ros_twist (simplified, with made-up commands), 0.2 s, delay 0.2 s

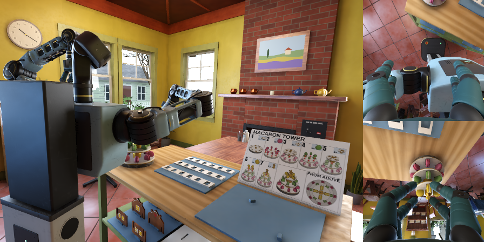R 542 -68 272, 9 49 -87, -98 21 2, 24, tips 19 -20 131, 19 20 131, -19 20 131, -19 -20 131. L 179 181 453, 0 0 -100, 0 -100 0, 112, tips 19 66 131, 19 -66 131, -19 -66 131, -19 66 131. Base. Camera -469 -570 451, 93 34 -14, 35 -94 3

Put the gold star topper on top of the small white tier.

right_twist: {linear: {x: 0.001, y: 0.002, z: -0.002}, angular: {x: 0.00, y: 0.00, z: 0.00}}
right_gripper: {position: 0.024}
right_thumb: {thumb_x: 0.000, thumb_y: 0.000, thumb_z: 0.000}
right_index: {index_x: 0.000, index_y: 0.000, index_z: 0.000}
right_middle: {middle_x: 0.000, middle_y: 0.000, middle_z: 0.000}
right_ring: {ring_x: 0.000, ring_y: 0.000, ring_z: 0.000}
left_twist: {linear: {x: 0.000, y: 0.002, z: 0.000}, angular: {x: 0.00, y: 0.00, z: 0.00}}
left_gripper: {position: 0.112}
left_thumb: {thumb_x: 0.000, thumb_y: 0.000, thumb_z: 0.000}
left_index: {index_x: 0.000, index_y: 0.000, index_z: 0.000}
left_middle: {middle_x: 0.000, middle_y: 0.000, middle_z: 0.000}
left_ring: {ring_x: 0.000, ring_y: 0.000, ring_z: 0.000}
cmd_vel: {linear: {x: 0.000, y: 0.000}, angular: {z: 0.00}}
